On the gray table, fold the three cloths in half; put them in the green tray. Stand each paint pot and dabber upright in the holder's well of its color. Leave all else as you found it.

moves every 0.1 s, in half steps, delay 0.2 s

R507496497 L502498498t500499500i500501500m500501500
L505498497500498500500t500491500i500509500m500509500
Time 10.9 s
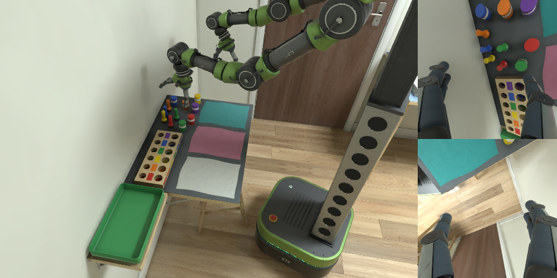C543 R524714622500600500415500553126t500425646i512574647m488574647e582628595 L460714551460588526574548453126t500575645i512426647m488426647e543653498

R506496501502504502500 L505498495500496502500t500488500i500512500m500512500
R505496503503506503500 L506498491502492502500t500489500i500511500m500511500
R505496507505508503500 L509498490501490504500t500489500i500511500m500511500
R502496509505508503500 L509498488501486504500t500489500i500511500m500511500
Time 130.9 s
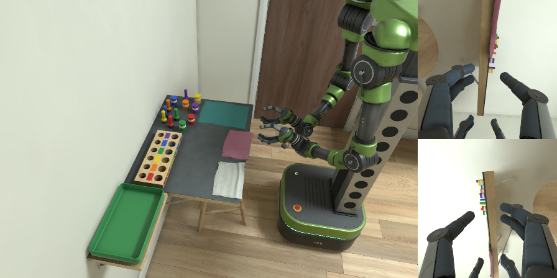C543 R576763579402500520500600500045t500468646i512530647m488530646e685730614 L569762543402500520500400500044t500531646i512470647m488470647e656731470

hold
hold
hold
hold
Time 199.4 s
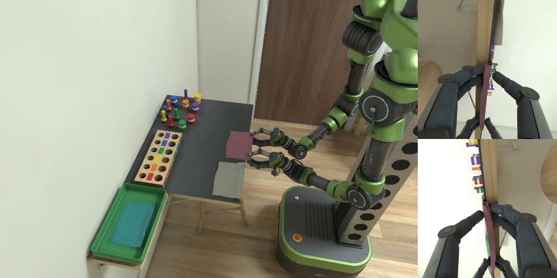C543 R555762530402506519505600499009t500487645i512513647m488514647e674731556 L549762494402505520495400501014t500516645i512487647m488484646e645732421

R502496500t500505500i500495500m500495500 L502496500499500496500t500496500i500505500m500504500
Rt500505500i500495500m500495500 Lt500496500i500505500m500504500
Rt500505500i500495500m500495500 Lt500496500i500505500m500504500
Rt500506500i500494500m500495500 Lt500496500i500505500m500504500
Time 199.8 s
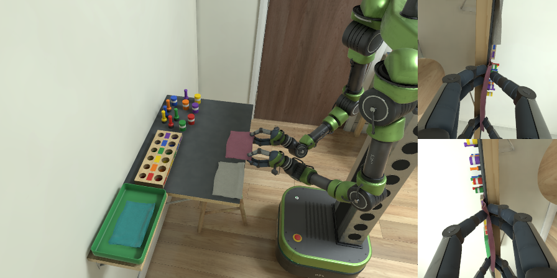C543 R555761530402508519508600498000t500492646i512508647m488508647e676731557 L549761494402509520492400502004t500512645i512492647m488488646e645731420

Rt500506499i500493499m500494499 Lt500496500i500505500m500504500
Rt500502499m500493500 Lt500496500i500505499m500504500
Rt500508497i500493497m500494498 Lt500495500i500505499m500505500
Rt500520490i500484492m500486493 L500498498t500498499m500505500
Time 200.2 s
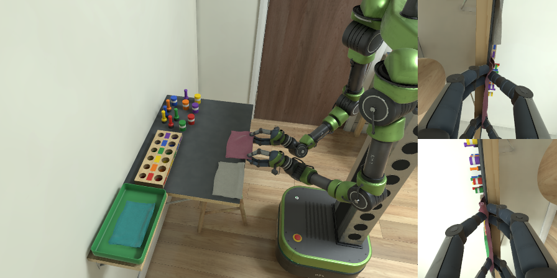C543 R555761530402508519508600498000t500493647i512507649m488506648e676731557 L549761494402509520491400502000t500510646i512495648m488492646e645731420

R500494498498500498500t500530482i500476487m500478487 L500494498498500498500t500499499m500506500
R500488498499500494500t500533478i500473484m500475485 L500488500499500496500m500507500
R500478500498500489500 L500478500498500491500t500488495i500509495m500507496
R498470500497500487500 L500470502497500487500t500477488i500517491m500515491
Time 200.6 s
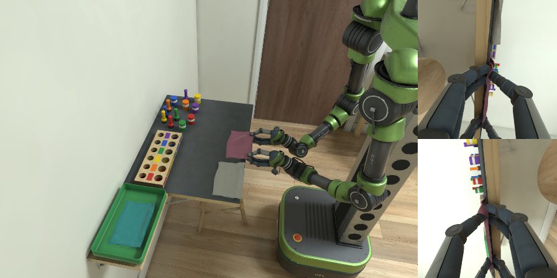C543 R555761530402509519509600498000t500494647i512505648m488505647e676731557 L549761494402509520491400502000t500511647i512496648m488495648e645731420

R496460499496500483500i500474485 L498460502496500481500t500467480i500525485m500522485
R494452499495500478500 L493452503495500476500
R492444500496500474500 L491444502496500474500
R490440500494500472500 L489440502496500472500m500521488
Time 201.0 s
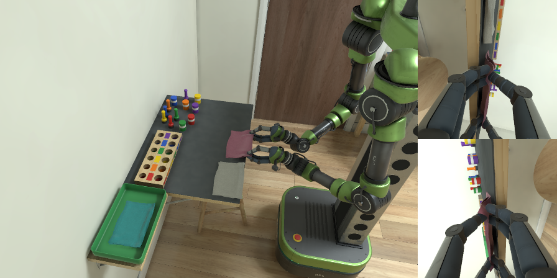C543 R555755530404519519519598496000t500494646i512505648m488505647e680729560 L548755495404519519481402504000t500508645i512496647m488497646e648730416

R487438501494500472500 L485438503494500472500
R483434502494500472500 L481434504494500472500
R476432505494500472500 L474432504494500472500
R468430505494500472500 L468430507494500472500
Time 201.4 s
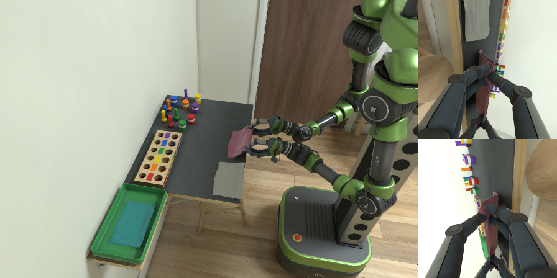C543 R553747530407533518532594493000t500494646i512505648m488504647e683728561 L546747495407533518467406507000t500508645i512496647m488497646e650729413

R461430508494500472500 L461430508494500472500
R455430508496500472500 L457430509494500472500
R451432509496498472500 L453432510496500472500
R449434509496498472500 L448436511496500472500
